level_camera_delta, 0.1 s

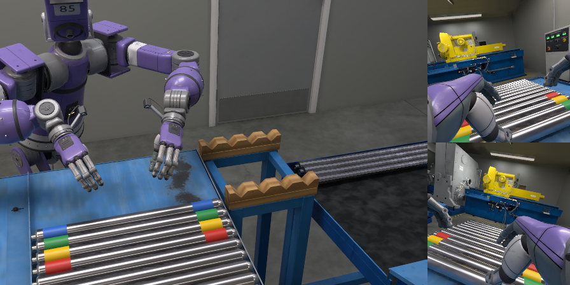R -291 761 1105, 50 85 -17, 28 -35 -89, 60, tips 15 10 125, 21 84 125, 4 85 125, -12 85 122. L -143 762 1154, -35 83 -44, -29 35 89, 60, tips 15 -9 124, 21 -84 126, 4 -84 125, -13 -85 122. Base. Camera 1843, 1 50 86, 100 -2 0

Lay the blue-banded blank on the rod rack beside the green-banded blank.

R492466523500500500506t500497500i500502500m500502500r500502500 L492466523500501500505t500502500i500498500m500498500r500498500 B500500500
